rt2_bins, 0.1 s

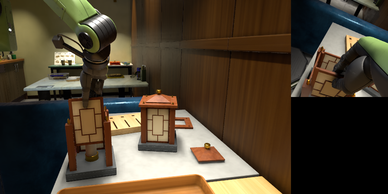R 408 -430 241, -21 5 -98, 21 98 0, 0, tips 15 38 124, 24 51 126, 7 54 125, -10 43 56. Base. Camera 405 -1030 402, 28 93 -25, 96 -29 0

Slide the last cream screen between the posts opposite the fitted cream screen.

0 128 128 120 128 128 128 255 129 128 128 128 128 128 128 128 128 128 128 128 128 128 128
